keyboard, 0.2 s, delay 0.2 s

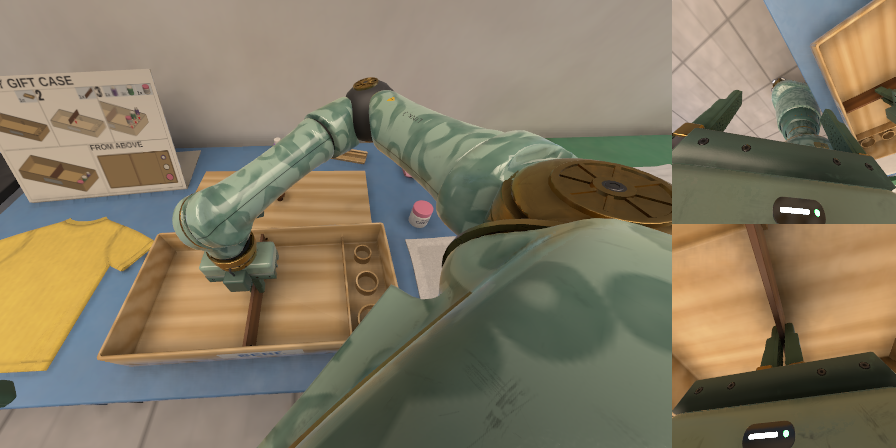R -157 446 193, 0 100 -1, 100 0 6, 5. L -343 257 -33, -1 100 1, 67 0 74, 110. Base. Head -48 52. Camera 490, 0 79 62, 100 0 0

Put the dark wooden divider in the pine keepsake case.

R> a1 r3 x5
